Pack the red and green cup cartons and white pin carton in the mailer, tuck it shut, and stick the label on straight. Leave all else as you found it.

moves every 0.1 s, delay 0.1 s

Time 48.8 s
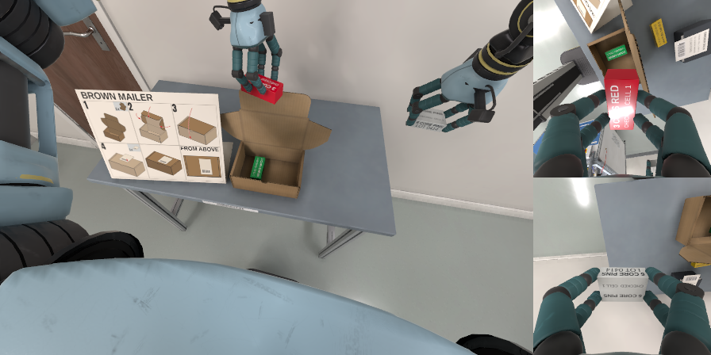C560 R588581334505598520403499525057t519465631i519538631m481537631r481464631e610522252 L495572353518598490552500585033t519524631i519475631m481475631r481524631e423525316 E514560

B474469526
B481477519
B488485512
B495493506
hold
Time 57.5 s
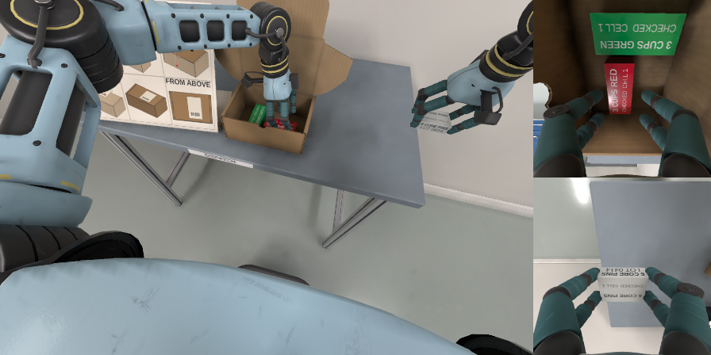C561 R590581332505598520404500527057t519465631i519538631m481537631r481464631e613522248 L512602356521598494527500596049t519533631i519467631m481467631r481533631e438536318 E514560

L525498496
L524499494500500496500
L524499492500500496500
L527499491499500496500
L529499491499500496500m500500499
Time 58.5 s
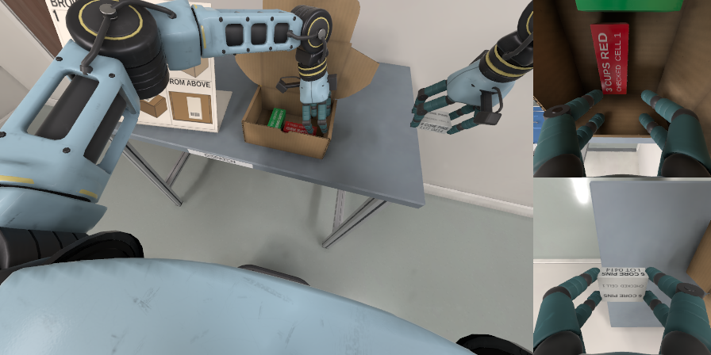C561 R590581332505598520404500527057t519465631i519538631m481537631r481464631e613522248 L536601350531595491527501596049t519533631i519467631m481467631r481532632e454539317 E514560

L530499490500500496500r500500499
L528499491499500496500
L525500491499500496500r500501500
L517500494
hold
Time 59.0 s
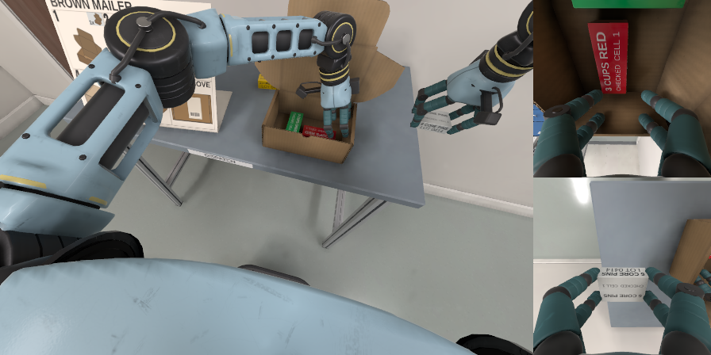C561 R590581332505598520404500527057t519465631i519538631m481537631r481464631e613522248 L548601347535593490527500596049t519533631i519467631m481467631r481532631e462542316 E514560

L502499498
hold
Lr500501500
Lm500500499
L496494500m500499499
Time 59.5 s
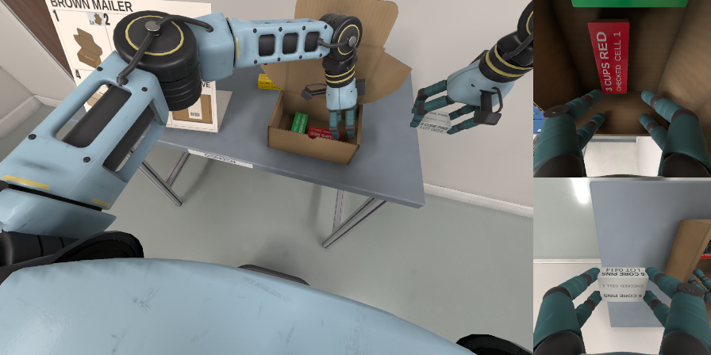C561 R590581332505598520404500527057t519465631i519538631m481537631r481464631e613522248 L550601346536593490527500596049t519533631i519467631m481467631r481533631e463542315 E514560

L491485502
L486472503
L483461503m500500501
R492499501 L476456501503508499500
R480500506 L466458498509523497500m500501500r500499500
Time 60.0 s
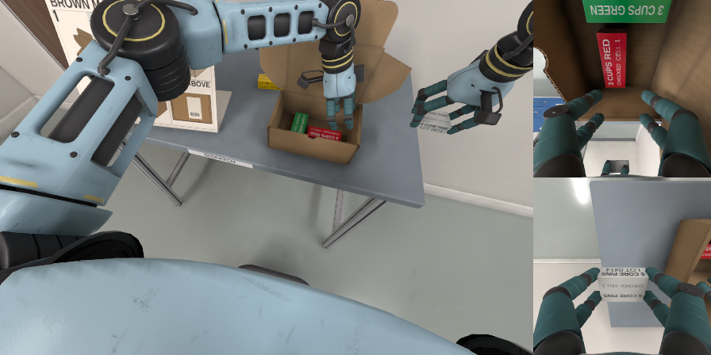C561 R589581332505598520404500527057t519465631i519538631m481537631r481464631e612522249 L544588348536593490531498595049t519533631i519467631m481467631r481533631e457536316 E514560

R465501512 L458464495516538494500
R450501517 L453471494521549492500
R440500520 L454477495523554492500e450496500
R436500521501500500500 L457481496525556492500
R436500523 L462483497526557493500
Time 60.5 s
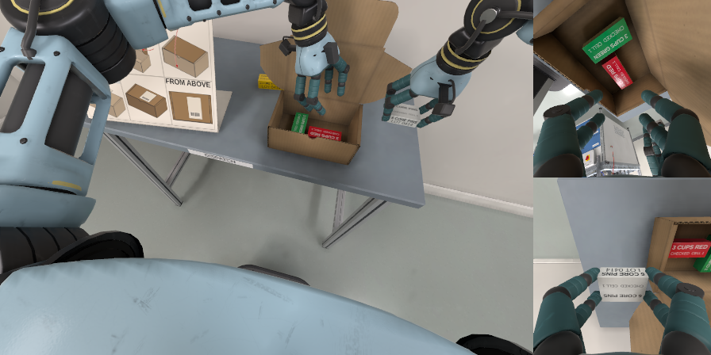C561 R571582339506598520404500527057t519465631i519538631m481537631r481464631e603519260 L528578346540591492578471555049t519533631i519467631m481468631r481533631e437532317 E514560

R438501526 L465485499526557493500
R441504531 L468486502526556493500
R446508536 L470487505527556494500
R456510536 L473487508527556494500
R468510532 L474488510528556495500
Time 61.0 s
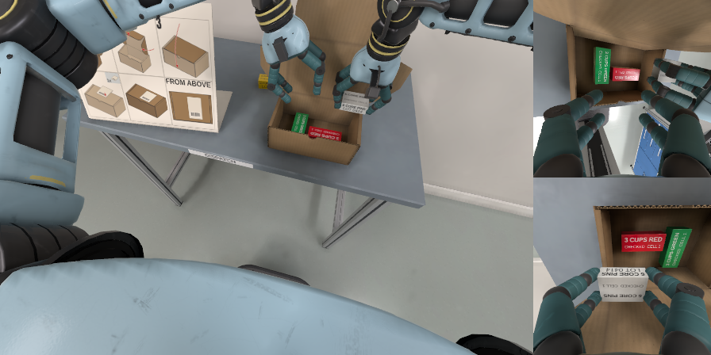C561 R546585354506598519404500527057t519465631i519538631m481537631r481464631e585521276 L514571348544590494581458460049t519533631i519467631m481468631r481533631e425535315 E514560

R481508523501500500500 L476488512528555495500e486507497
R491504512 L477489515529555495500e488505497
R497501504 L477489517529554495500
L477489520529553495500
L478490520526548496500
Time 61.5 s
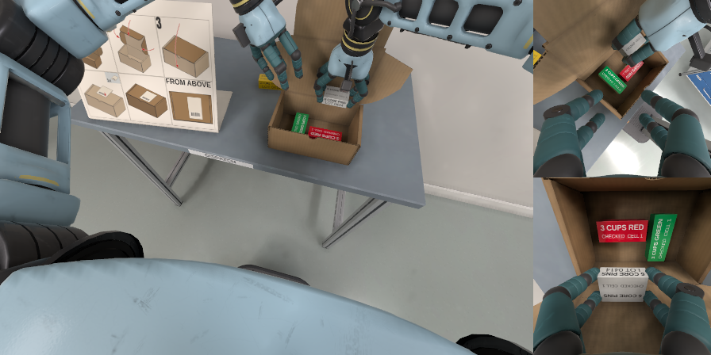C561 R543586358506598520404500527057t519465631i519538631m481537631r481464631e578524281 L504567355546588496523483404049t519533631i519467631m481468631r481533631e419538314 E514560

L482492518521539497500
L487495512515527499500
L493497506509515500500
hold
L500499500501502500500
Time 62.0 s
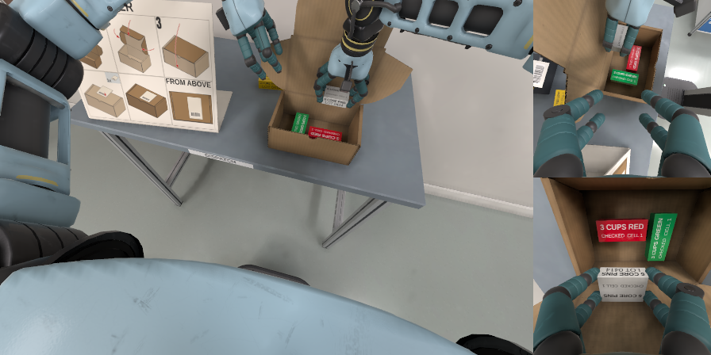C561 R543586358506598520404500527057t519465631i519538631m481537631r481464631e578524281 L500565360547588496492500400049t519533631i519467631m481468631r481533631e418539314 E514560

hold
hold
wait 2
R501499499 L501499498
L502499498
hold
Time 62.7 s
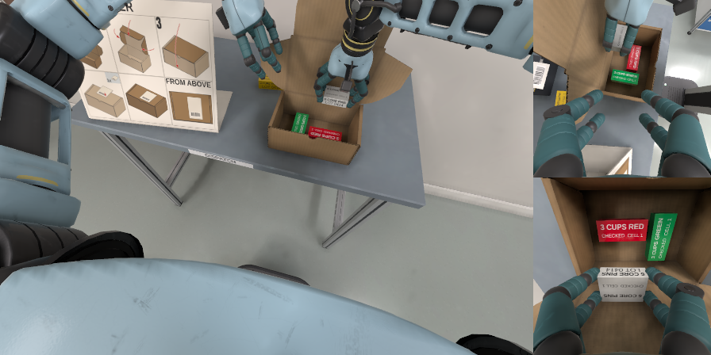C561 R543586358506598520404500527057t519465631i519538631m481537631r481464631e578524281 L500565360547588496492500400049t519533631i519467631m481468631r481533631e419539314 E514560

hold
hold
hold
R503512498
R504525498
R504539498e501514505
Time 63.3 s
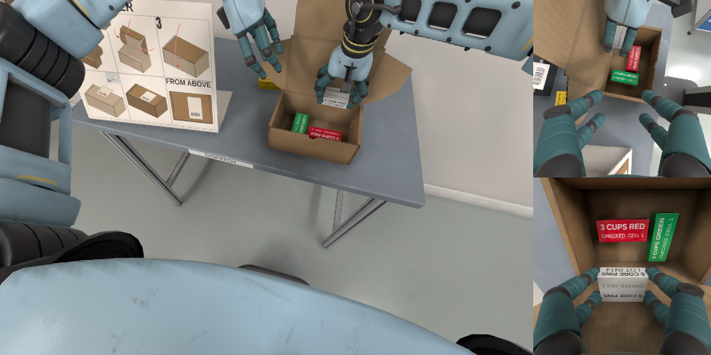C561 R544590358506598520404500527057t519465631i519538631m481537631r481464631e579525281 L500565360547588496492500400049t519533631i519467631m481468631r481533631e419539314 E514560

R503546498e499517507
R501546498
R500541498 L500499498
R500534498
R501526498
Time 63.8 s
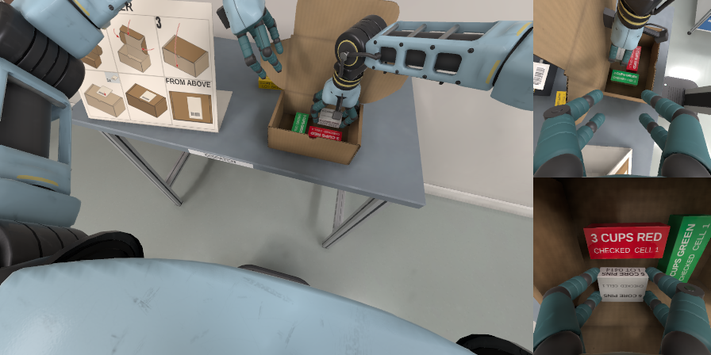C561 R544609358506598520404500527057t519465631i519538631m481537631r481464631e579532284 L500565360547588496492500400049t519533631i519467631m481468631r481533631e419539314 E514560

R501516499
hold
hold
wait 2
Rt500489500i500506500m500506500r500494500
hold
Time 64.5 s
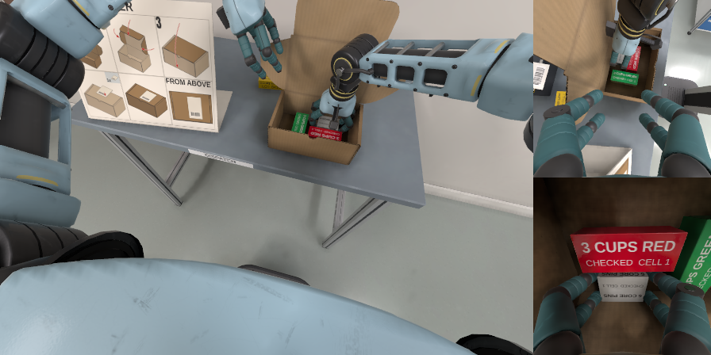C561 R544612358506598520404500527057t519464631i519538631m481537631r481464631e578534284 L500565360547588496492500400049t519533631i519467631m481468631r481533631e419539314 E514560

Rt500489500i500506500m500506500r500494500
Rt500493500i500506500m500506500r500494500
Rt500499500m500505500r500495500
Ri500502500m500503500
Rt500502500
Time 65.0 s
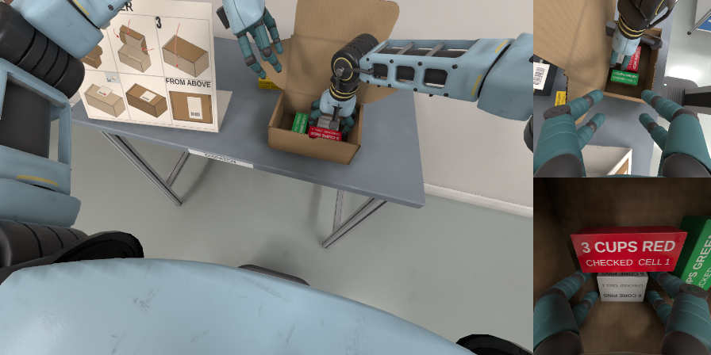C561 R544612358506598520404500527077t519453631i519546631m481545631r481455631e578534284 L500565360547588496492500400049t519533631i519467631m481468631r481533631e419539314 E514560

hold
Rt500501500
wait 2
R500494498 L496493502502500500500t500498500i500504500m500504500r500496500
R500488498 L492487506504500501500t500494499i500509499m500509499r500491499
R500483498 L487480512506500502500t500499500i500501500m500501500r500499500
R500480499 L485478519507500502500m500498500r500502500
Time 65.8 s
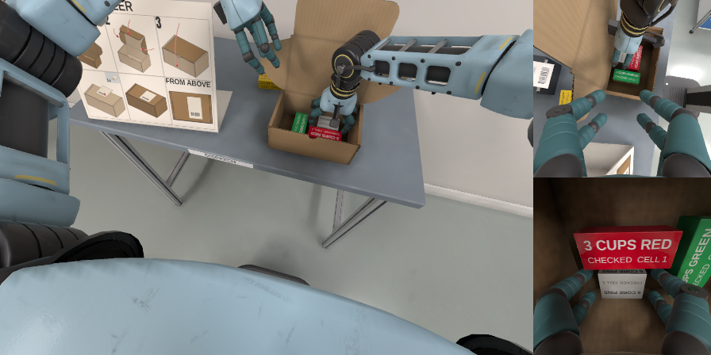C561 R544609358506598520404500527076t519454631i519546631m481546631r481454631e579532284 L498562362546589499491503400041t519529631i519472631m481473630r481527631e418538314 E514560

R501472499 L487481529
R501462499 L491488536502501501500
R500449497500499500500 L496498537499501500500
R500441493499494499500 L501507533496501499500
R499440483499477498500 L504512525495500499500
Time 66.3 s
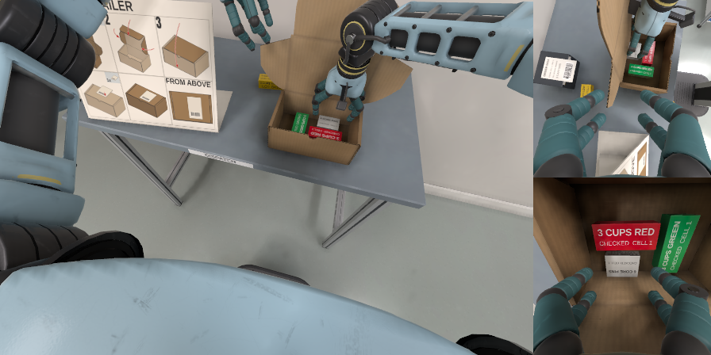C561 R544592358506598521403500525076t519454631i519546631m481546631r481454631e580525281 L494558376546589499490504401046t519531631i519469631m481469631r481531631e428535316 E514560

R499445473499459496500 L505513516495500499500
R501451468500446494500 L504509508
R503455468500440493500
R506460472501438493500
R508463476502438492500e522495482
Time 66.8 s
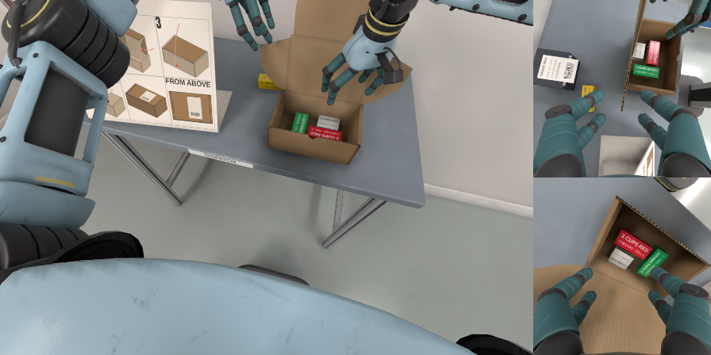C561 R544572347498597522410508456076t519454631i519546631m481546631r481454631e590518272 L495561380546588495490500401046t519531631i519469631m481469631r481531631e436535317 E514560

R511467481503438492500
R513470485504438492500
R516474489505438492500
R517477492507439492500
R519480496508439492500
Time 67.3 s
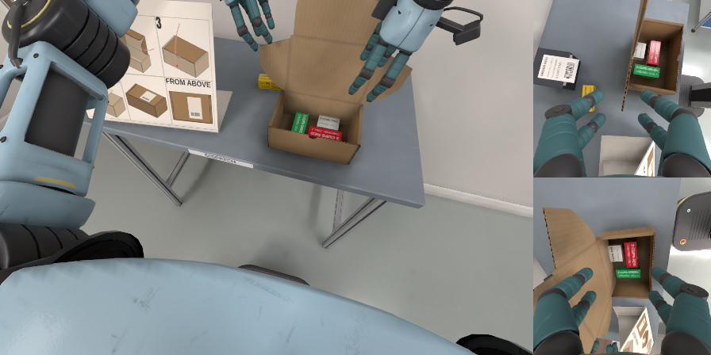C561 R549559341488597523479520404075t519454631i519546631m481546631r481454631e598519266 L495562380546588495490500401046t519531631i519469631m481469631r481531631e436535317 E514560

R520482499509439492500
R522486502511439492500
R523488505512439493500e508510498
R524492507513439493500
R524494509514440492500
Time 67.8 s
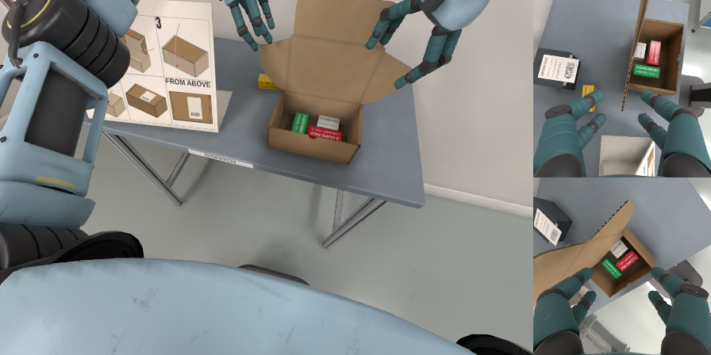C561 R558553342478595522562531428075t519454631i519546631m481546631r481454631e603523264 L495562380546588495490500401046t519531631i519469631m481469631r481531631e436535317 E514560

R524498511516440492500
R524501513517440492500
R525504514518441493500
R525507515519441493500
R524510516520442493500
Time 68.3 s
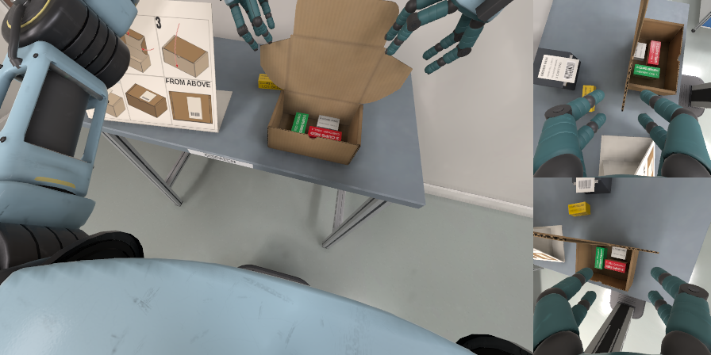C561 R569554349467592521594529517075t519454631i519546631m481546631r481454631e604529266 L495562380546588495490500401046t519531631i519469631m481469631r481531631e436535317 E514560

R523512517522442493500
R521514516523443493500
R519516515523446493500
R515515513520455494500
R511513510516465495500
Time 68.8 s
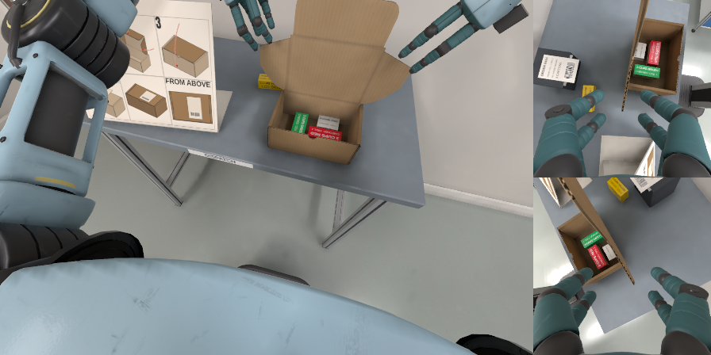C561 R577560356459589521555506583075t519454631i519546631m481546631r481454631e601535271 L495562380546589495490500400046t519531631i519469631m481469631r481531631e436535317 E514560

R507508505510478497500
hold
hold
hold
hold
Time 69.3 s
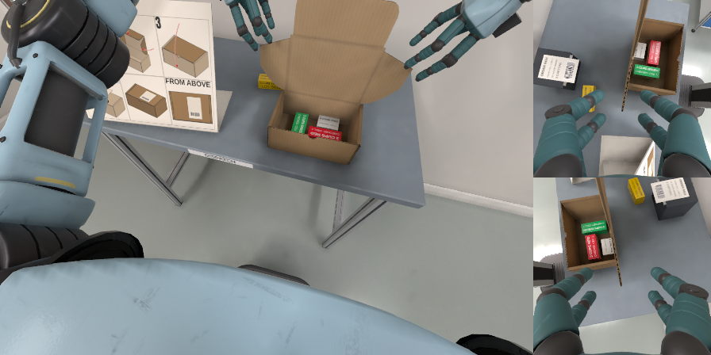C561 R579562357458588520543500590075t519454631i519546631m481546631r481454631e600536272 L495562380546588495490500401046t519531631i519469631m481469631r481531631e436535317 E514560

hold
hold
R499499499
R498499499 L499500498
L498500498
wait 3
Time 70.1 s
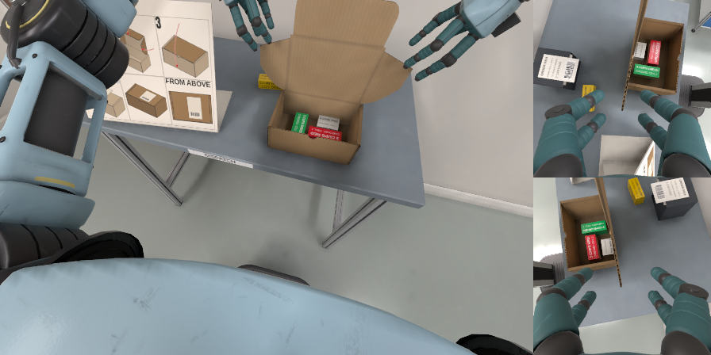C561 R578562357458588520543500590075t519454631i519546631m481546631r481454631e600536272 L495562380546588495490500401046t519531631i519469631m481469631r481531631e436535317 E514560

R494509498t500505500i500496500m500495500r500504500e501501500 L504508497t500495500i500505500m500504500r500495500
R489517499500501500500 L508517496
R486523500t500505500i500496500m500495500r500504500 L511524495500501500500t500495500i500505500m500504500r500495500
R487523501t500505500i500495500m500495500r500504500 L511524495t500495500i500505500m500504500r500495500
R491517500t500505500m500495500r500504500 L508516495t500495500i500505500m500504500r500495500
Rt500505500i500495500m500495500r500504500 L504508497500500499500t500495500i500505500m500504500r500495500
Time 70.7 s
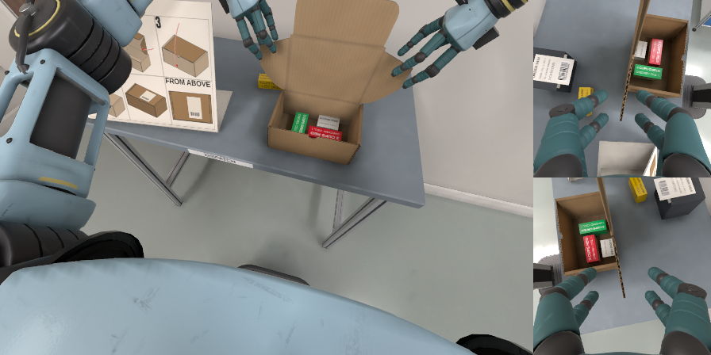C561 R574569358458588521544500590063t519461631i519540631m481540631r481459631e602539271 L499569379546589495489500401033t519524631i519475631m481474631r481525631e435539318 E514560

Rt500505500i500495500m500495500r500505500 Lt500495500i500505500m500504500r500495500
Rt500505500i500495500m500495500r500505500 Lt500495500i500505500m500504500r500495500
Rt500505500i500495500m500495500r500505500 Lt500495500i500505500m500504500r500495500
R499500499t500505500i500495500m500495500r500505500 Lt500495500i500505500m500504500r500495500
Rt500505500i500495500m500495500r500505500 L500500498t500495500i500505500m500504500r500495500
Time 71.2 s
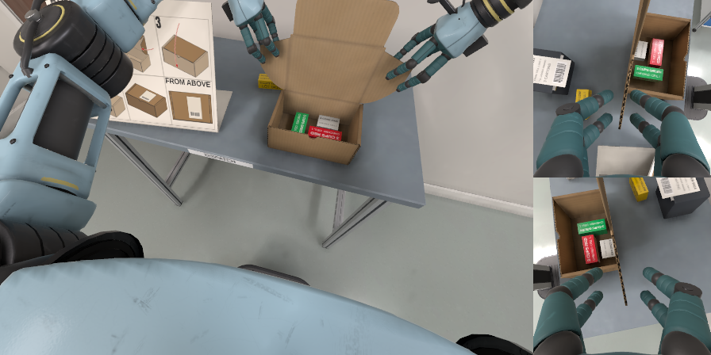C561 R574570358458588521544500590049t519469631i519534631m481533631r481465631e602539271 L499570379547588495489500401018t519516631i519482631m481480631r481518631e434540318 E514560

Rt500505500i500495500m500495500r500505500 Lt500495500i500505500m500504500r500495500
Rt500505500i500495500m500495500r500505500 Lt500495500i500505500m500504500r500495500
Rt500505500i500494500m500495500r500505500 Lt500495500i500505500m500504500r500495500
Rt500505500i500494500m500495500r500506500 Lt500495500i500505500m500504500r500495500
Rt500505500i500494500m500495500r500506500 Lt500501500i500505500m500504500r500495500
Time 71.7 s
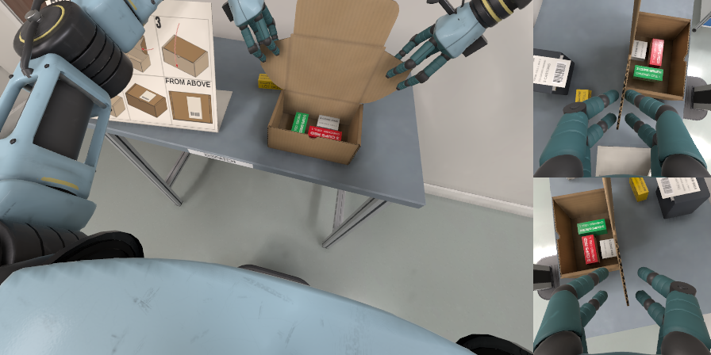C561 R573570358458588521544500590032t519477631i519526631m481525631r481473631e602539271 L499570379547588495489500401002t519509631i519490631m481486631r481510631e434540318 E514560

Rt500505500i500494500m500495500r500506500 Li500505500m500499500r500495500
Rt500505500i500494500m500495500r500506500 Lt500497499i500501500m500501500r500499500
Rt500505500i500494500m500495500r500506500 Lt500486494i500514492m500515493r500486492
Rt500505500i500494500m500495500r500506500 Lt500476487i500527481m500530483r500473481
R500499498t500505500i500494500m500495500r500506500 L499499498t500473482i500536471m500536475r500467473
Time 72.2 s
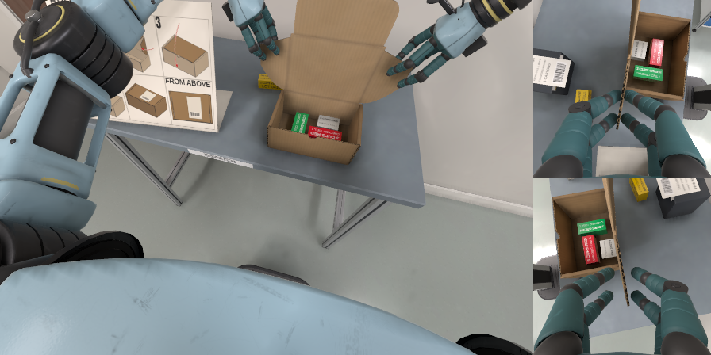C561 R573570358458588521544500590016t519485631i519517631m481518631r481482631e602539271 L500570379547588495489500401000t519507630i519493630m481490630r481503629e434540318 E514560

R499499497t500505500i500494500m500495500r500506500 L498499497t500474483m500534476r500469475
Rt500505500i500494500m500495500r500506500 Lt500475484
R499499496t500505500i500494500m500494500r500506500 L499499497
Rt500505500i500494500m500499500r500506500 L499499497
R499500497t500505500i500494500r500506500 L499499497
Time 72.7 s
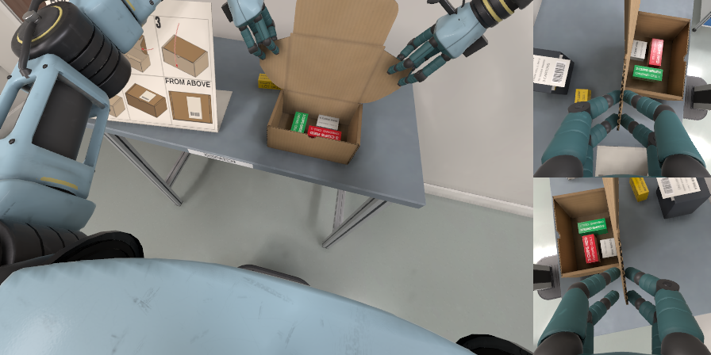C561 R573570357458588521544500590001t519492631i519509632m481512632r481491631e603539271 L499570378547588495489500401000t519506630i519494630m481490629r481503629e433540318 E514560

R499500497t500501499i500497499m500497499r500502499 L499499497
R499500497500501500500t500511494i500482490m500481491r500515491 L499499496500499500500
R498500494500505500500t500520488i500469479m500467481r500528481 L499499494500495500500
R496499492500510500500t500526482i500462470m500463473r500534473 L499499491500490500500e483498497
R494499489500515500500r500532475 L498499487500485500500
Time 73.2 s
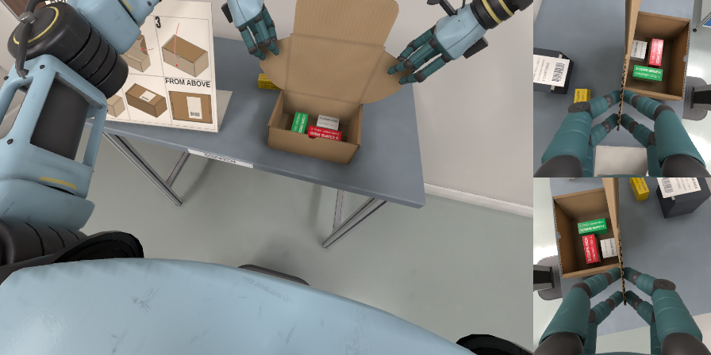C561 R573571356459588523548500588000t519494630i519506631m481509630r481496629e605540269 L499571377547588497494500400000t519506630i519494630m481490629r481503629e430540317 E514560

R493499487500519500500m500465475 L499498485500480500500
R492499487500522501500t500524484m500465474 L500499484500478500500
R491499488500523501500 L501499485500477499500
R490499490500524501500 L503499486500477499500
R490499491500524501500 L504499487499476499500
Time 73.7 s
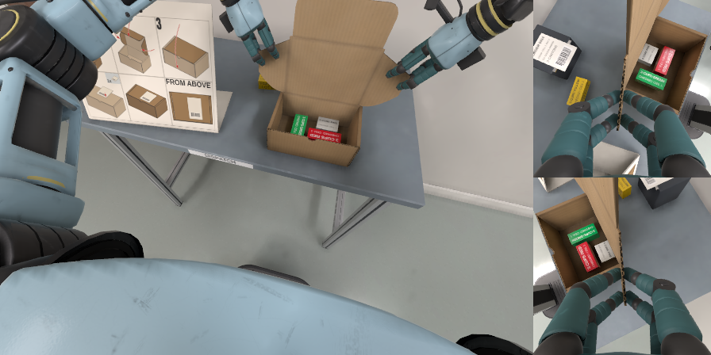C561 R571571352467588533570500571000t518494630i519506631m481509630r481497629e611539262 L499571373546588511521501402000t519506630i519494630m481490629r481503629e419540315 E514560

R489499492500524501500 L505499488499476499500i500536471r500470476
R489499493500524501500 L506499488500476499500
R488499494501524501500 L507499488500476499500
R488499495501523500500 L507499488500477499500
R487499495501523500500 L508499489500477500500
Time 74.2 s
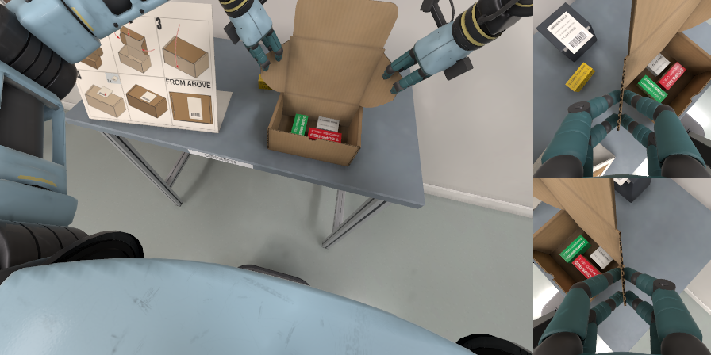C561 R567571349482588543592500540000t518494630i519507631m481509630r481496629e612537259 L501571368539588527556500417000t519506630i519494630m481490629r481503629e416538313 E514560

R487499496500523501500 L508499490500477500500e507489500
R486499496500524501500 L509499490500476500500
R487499497500524501500 L510499490500476499500
R486499497501523500500e489489510 L510499490501476499500
R486500498502523500500e487487511 L510499491502477499500
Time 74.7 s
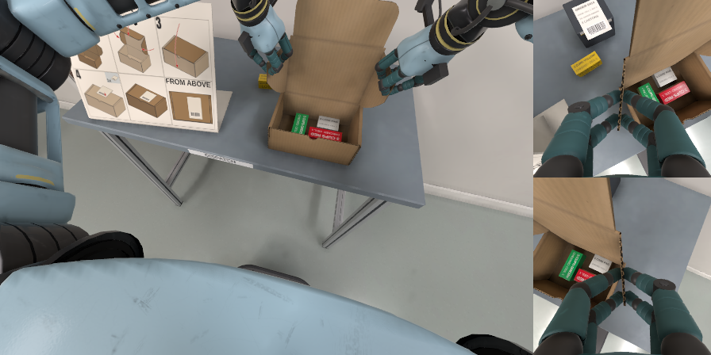C561 R562571348497588547600500506000t518494630i519507631m481509630r481496629e609533262 L504571365527588538581500442000t519506630i519493630m481490629r481503629e419533313 E514560

R486501497504523500500e487489511 L510500490503477499500
R486502496506523499500 L510501489505478498500
R486504493509520499500 L508504487508480496500
R487507490513517498500 L506507485512483495500
R488510487517513497500 L504510483516486494500
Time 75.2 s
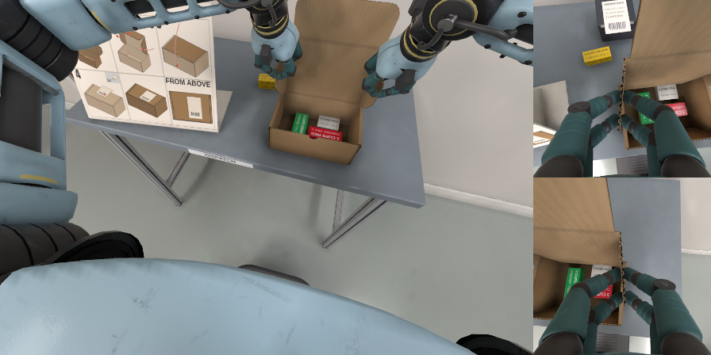C561 R557572346514584553597500475000t518495630i519507631m481509630r481496629e606530265 L507572361517584552595500469000t519506630i519493630m481491629r481503629e423530314 E514560

R489512485519511496500 L502512481519489493500
R491515484521507495500i500463469m500465475 L500515481521494492500
R492517484522503494500 L498517482522497493500t500476485i500537470r500470477
R493519484523500494500 L497519483522499493500
R494520485523499493500 L497520485523500493500e499512503
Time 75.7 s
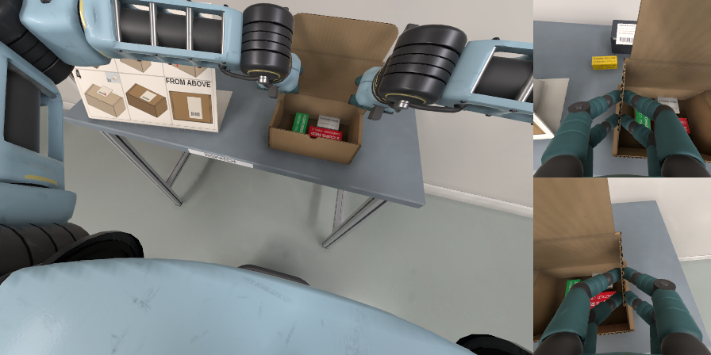C561 R555577341525566571594502465000t518495630i519507631m481509630r481496629e607532265 L507577355517565574598498479000t519506630i519493630m481491629r481503629e421533314 E514560

R495521486523499493500 L497521486522501494500
R495520487521498493500 L497521488522502495500
R496517490518498494500 L498518490518502496500
R496513492514498495500 L498514492514502497500e507510504
R497508495 L499509495509501498500e506504503
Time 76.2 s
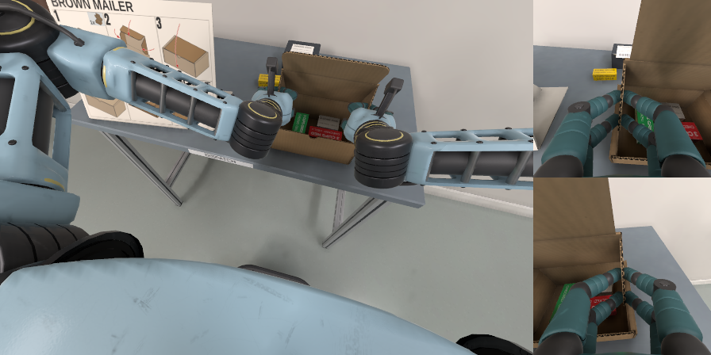C561 R553585336528538588595504468000t518495630i519507631m481509630r481496629e606539267 L505585350523538590597496477000t519506630i519493630m481491629r481503629e422538316 E514560

hold
hold
hold
hold
Rt500507496i500477485m500481489r500514492
Rt500484501i500507499m500506499r500490501
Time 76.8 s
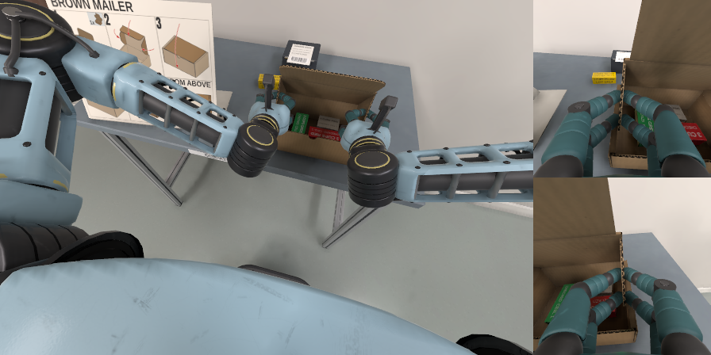C561 R553586336528535589595504468000t519494630i519507631m481509630r481496629e606540268 L505586350523534591597496477000t519506630i519493630m481491629r481503629e423539316 E514560

Rt500486500r500491501
Rt500486500i500507499m500506499r500491501
Rt500491501i500507499m500506499r500489502
Rt500498501i500508500m500507498r500493501
Rt500502501i500504501m500508499r500497501
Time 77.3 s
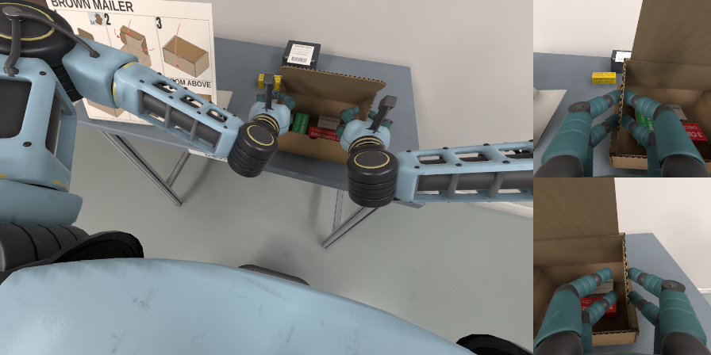C561 R553586336528535589595504469022t519477630i519516629m481517629r481483631e606540268 L505586350524534591597496476000t519506630i519494630m481491629r481503629e423539316 E514560

Ri500501502m500505501
Rt500503500m500500502 Li500537469r500470478
Rm500497502
Rm500496502
hold
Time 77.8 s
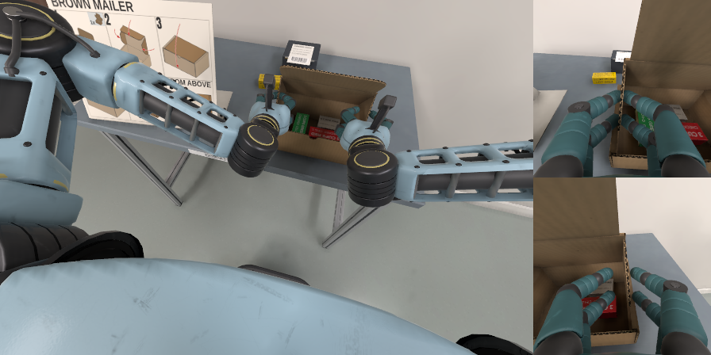C561 R553586336528535589595504469021t519481631i519518631m481521630r481482632e606540268 L505586350523534591597496476000t519506630i519494630m481491629r481503629e423539316 E514560

hold
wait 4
R501499500
hold
hold
R500500499
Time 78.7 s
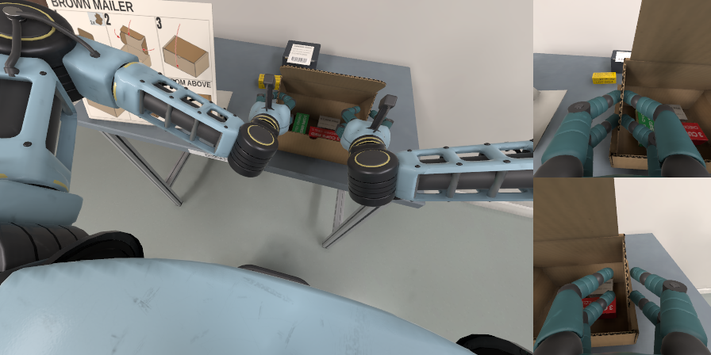C561 R553586336528535589595504468021t519481631i519518631m481519631r481482632e606540268 L505586350523534591597496476000t519506630i519494630m481491629r481503629e424539316 E514560

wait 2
R496495487t500488501i500512500m500512500r500488500
R491490476t500476501i500524500m500524500r500476500
R479485469497499500500t500468500i500533500m500532500r500467500e490487507
R468481470494498500500e478475514 Lt500477486i500537468m500533477
R457475473489497500500i500515499m500515499r500485499e471470518
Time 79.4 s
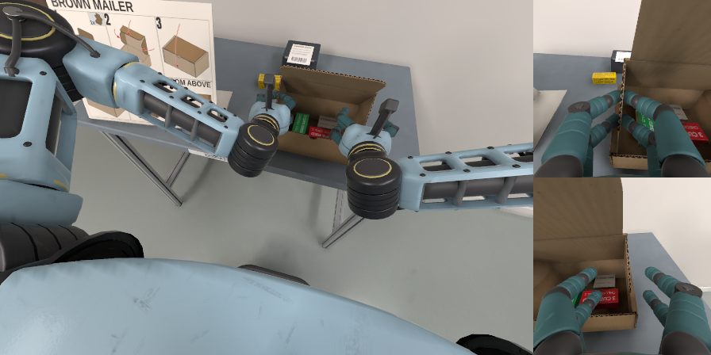C561 R546581327527538588595503470084t518449632i519549632m481549632r481451632e603536270 L505586350523534591597497477000t519506630i519494630m481491629r481503629e423539316 E514560

R452466477485497501500
R458454482482498503500
R467443486481499504500
R475434490481499505500
R481432496482499506500
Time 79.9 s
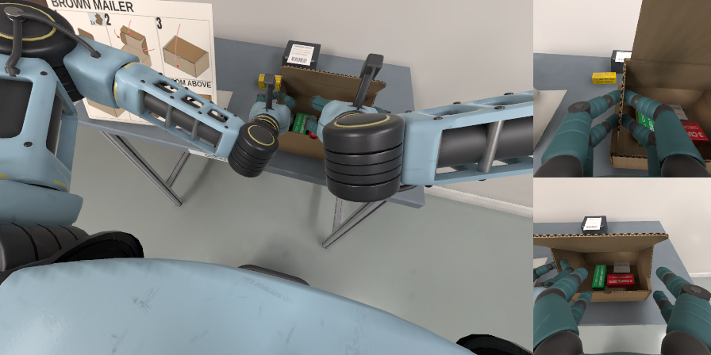C561 R532564321524558578596499471090t518447631i519553631m481553631r481448631e594524273 L505586350523534591597496477000t519506630i519494630m481491629r481503629e424539316 E514560

R492443514
R503458534496499502500
R513475548502499500500
R517489549507499498500
R512507527509500498500
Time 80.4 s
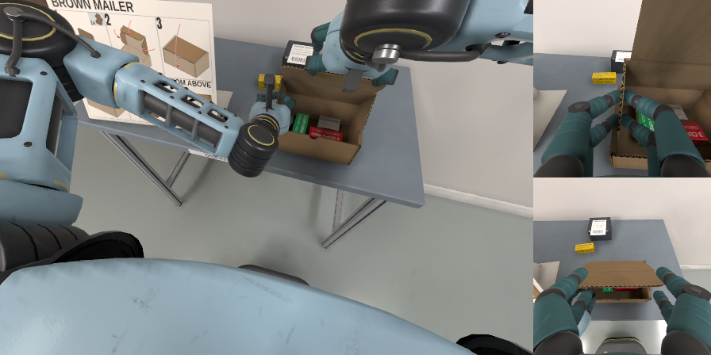C561 R533548335522564574596500472090t518447631i519553631m481553631r481447631e593521272 L505586350523534591597496476000t519506630i519494630m481491629r481503629e424539316 E514560

R503522501510500497500
R496533482512500497500
R494537477514500496500
R494538480516500496500
R496533487514500496500
